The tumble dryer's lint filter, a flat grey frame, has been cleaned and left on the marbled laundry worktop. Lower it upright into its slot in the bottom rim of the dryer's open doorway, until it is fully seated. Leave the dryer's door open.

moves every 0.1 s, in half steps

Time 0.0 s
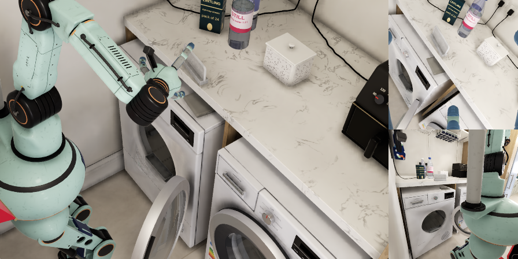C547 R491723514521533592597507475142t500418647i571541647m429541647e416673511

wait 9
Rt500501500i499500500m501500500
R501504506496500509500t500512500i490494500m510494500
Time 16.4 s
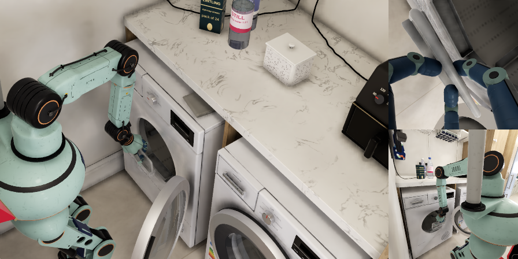C547 R459922605535589530590477463019t500477633i505503646m478509633e445781592

R508522507
R504508501
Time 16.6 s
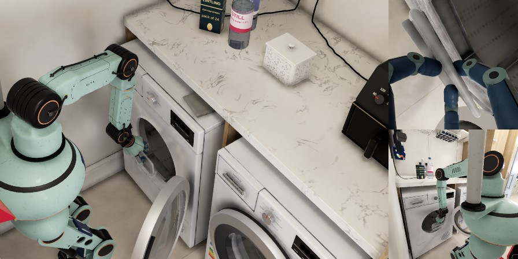C547 R460926606535589530590477463019t500477633i505503646m478509633e444784592

hold
hold
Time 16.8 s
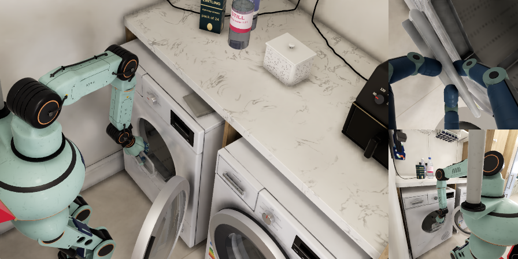C547 R460926606535589530590477462019t500477633i505503646m478509633e445784592

hold
R510508510
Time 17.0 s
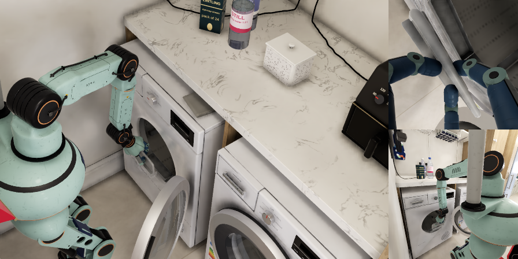C547 R460927606535589530590477463019t500477633i505503646m478509633e445784592

R523516522500500502500
R533524532498500502500
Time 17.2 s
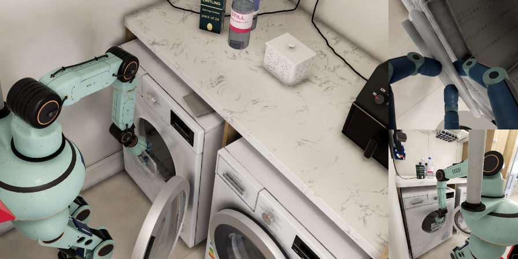C547 R463929609535589530590477462019t500477633i505503646m478509633e445786591

R541530538498498502500
R544534542498498502500
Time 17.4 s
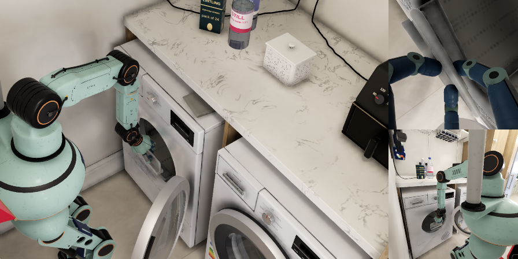C547 R468933613534589529590478463019t500477633i505503646m478509633e445789590

R543536540498500502500
R535534531498500502500
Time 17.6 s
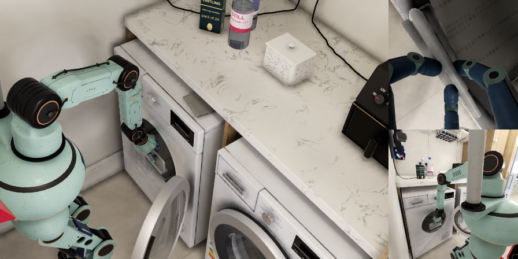C547 R473937618533590529590478463019t500477633i505503646m478509633e445793588

R527532523
R517526515500498502500
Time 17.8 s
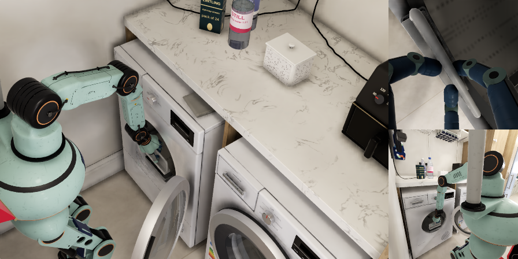C547 R475940620532590529591479464019t500477633i505503646m478509633e445798586

R510518508
R505508503
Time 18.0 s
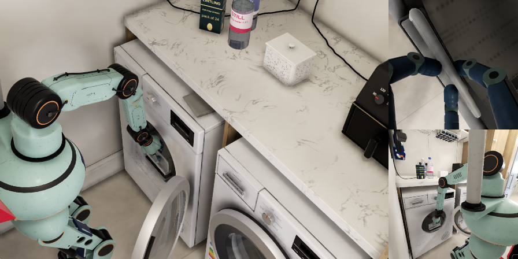C547 R476942620532590529591479464019t500477633i505503646m478509633e444800585

hold
R500500500
hold
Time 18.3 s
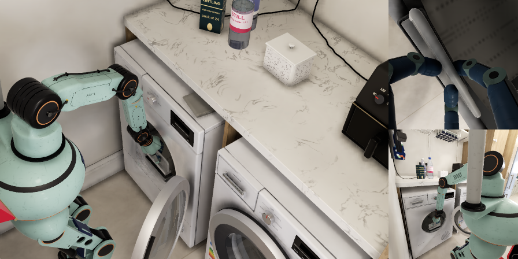C547 R476942620532590529591479464019t500477633i505503646m478509633e444801585

hold
R502504500
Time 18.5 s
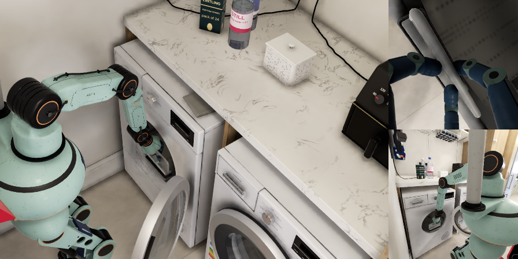C547 R476942620532590529591479464019t500477633i505503646m478509633e444801585

R502508500
R502512500
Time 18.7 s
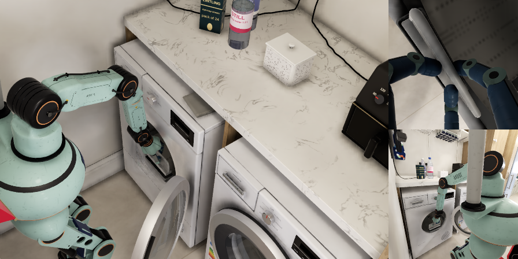C547 R476943620532590529591479464019t500477633i505503646m478509633e444802585

R500514500
R500516500
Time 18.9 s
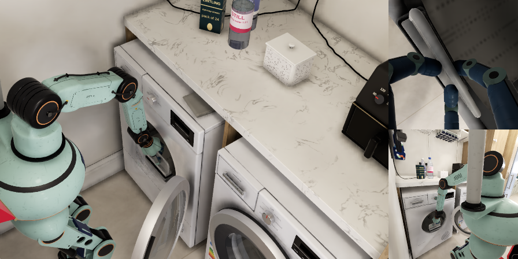C547 R476944620532590529591479464019t500477633i505503646m478509633e444804584

R500518500
R500520498
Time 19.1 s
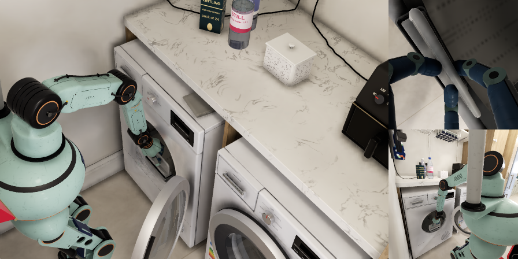C547 R476947620532590529591479464019t500477633i505503646m478509633e443806583

R500518500
R498516500
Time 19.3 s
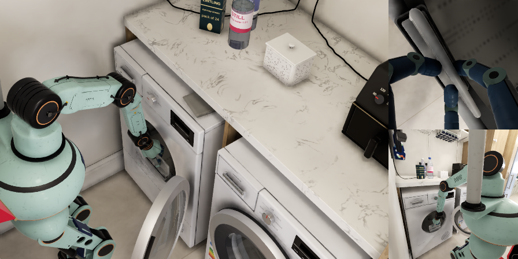C547 R476949620532590529591479464019t500477633i505503646m478509633e442809582

R500514500
R500512500
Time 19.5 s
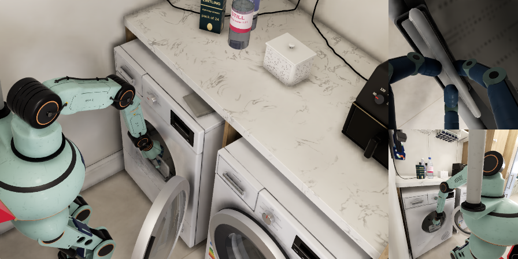C547 R476950620532590529591479464019t500477633i505503646m478509633e441811581

R500508500
hold
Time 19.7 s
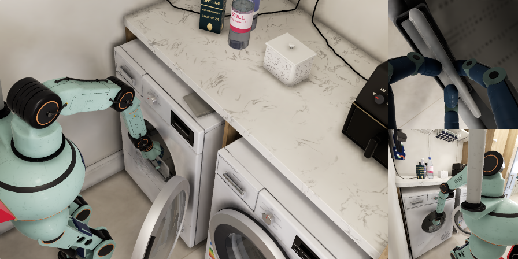C547 R476951620532590529591479464019t500477633i505503646m478509633e441812581

hold
Ri499499499m502502500
Rm501500500
Rt500499500i501500500m499501500
R500502500t500496500i502501500m497502500
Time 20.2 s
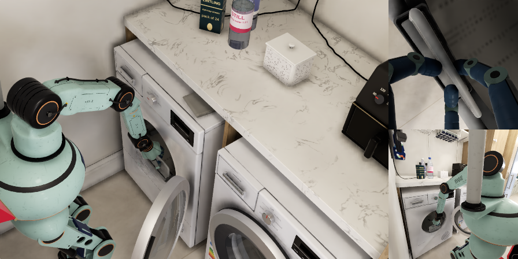C547 R476951620532590529591479464020t500477633i507504646m479510633e441812581

Rt500494500i504502500m495503500
Rt500489502i520512493m489507505
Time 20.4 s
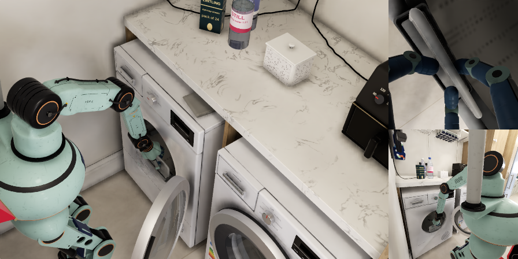C547 R476952620532590529591479464028t500473633i509505646m475512633e441812580

Rt500494501i521512493m494505502
Rt500499500i516509491m500502499
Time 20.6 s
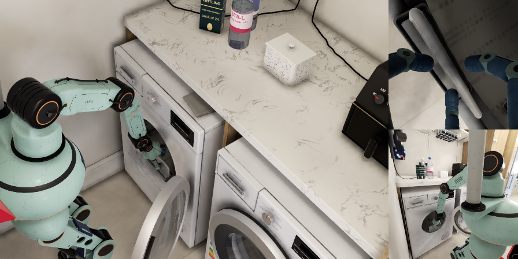C547 R476951620532590529591479464046t500468634i523514640m470515635e441812580

Ri507504493
Rt500502499i502501495
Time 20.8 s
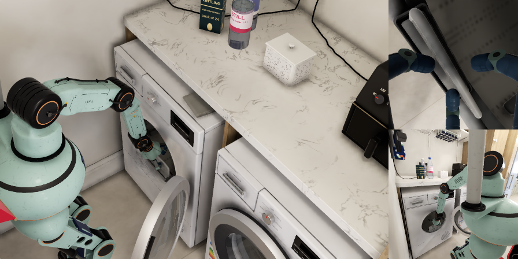C547 R476951620532590529591479464045t500469633i526515635m473515633e441812580

Ri500500497
hold
Ri500500499
hold
R500498498
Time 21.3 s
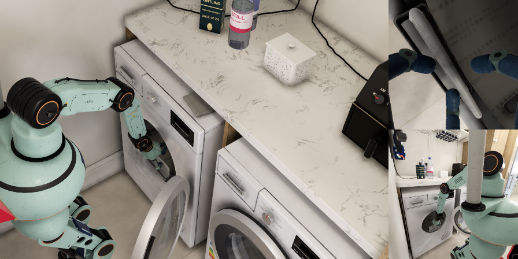C547 R476951620532590529591479464045t500470633i526515633m473515633e441812580

R495488495
R490474492
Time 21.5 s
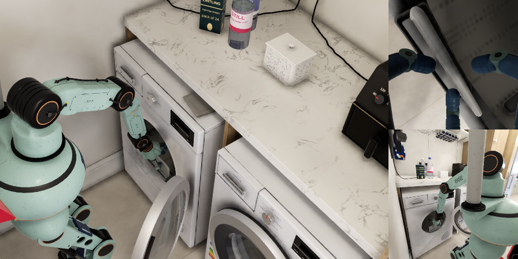C547 R476951620532590529591479464045t500470633i526515633m473515633e441811581

R481460488
R469454480
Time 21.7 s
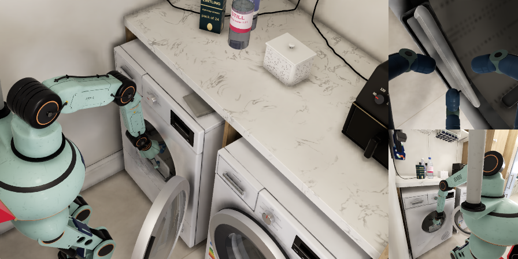C547 R475948619532590529591479464045t500470633i526515633m473515633e443805584

R454456467
R439460456498502500500
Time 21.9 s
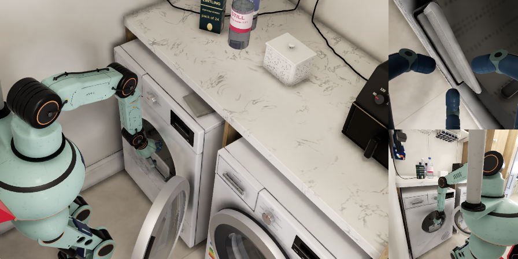C547 R471942616532590529591479464045t500470633i526515633m473515633e444798587

R431464447
R431468447
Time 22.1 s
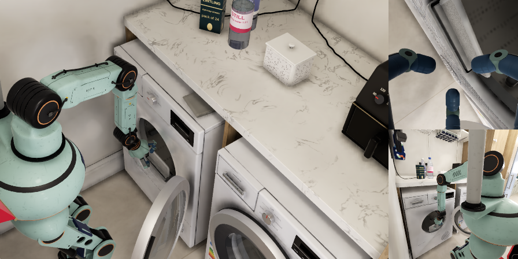C547 R464938611532590529591479464045t500470633i526515633m473515633e443793589

R437474456
R447478462
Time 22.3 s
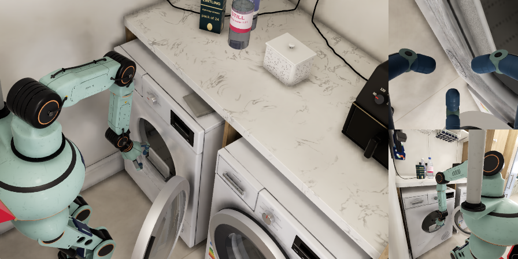C547 R455934604532590528591479464045t500470633i526515633m473515633e442790592

R461484470
R471488478
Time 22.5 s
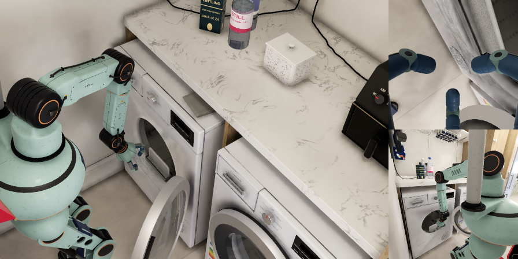C547 R450932601532590528591479464045t500470633i526515633m473515633e441789593

R485494489
hold
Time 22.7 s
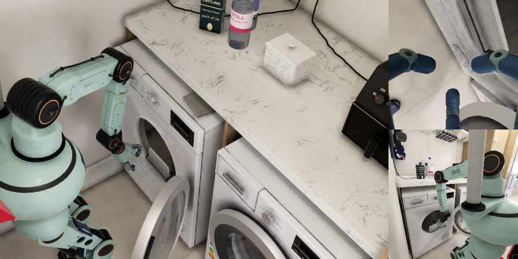C547 R448931599532590528591479464045t500470633i526515633m473515633e440789593

hold
hold
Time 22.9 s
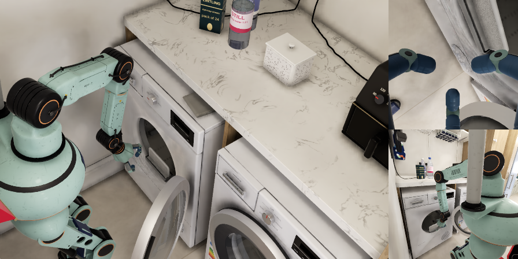C547 R448931599532590528591479464045t500470633i526515633m473515633e440789593

hold
hold
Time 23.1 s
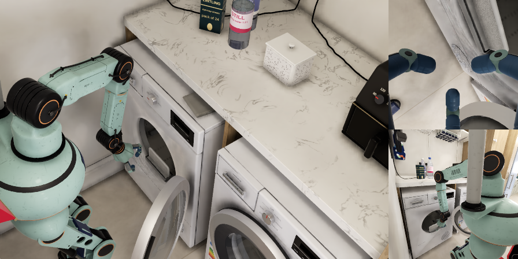C547 R448931599532590528591479464045t500470633i526515633m473515633e440789593

hold
hold
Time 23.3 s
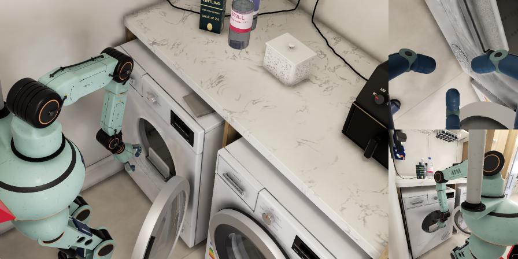C547 R448931599532590528591479464045t500470633i526515633m473515633e440789593

hold
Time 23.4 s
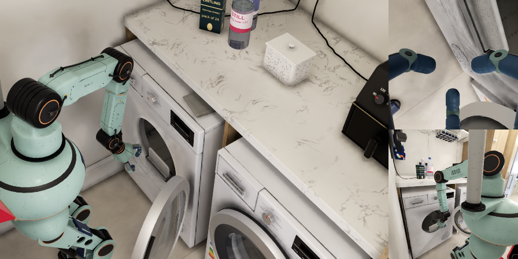C547 R448931599532590528591479464045t500470633i526515633m473515633e440789593

hold
hold
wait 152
done
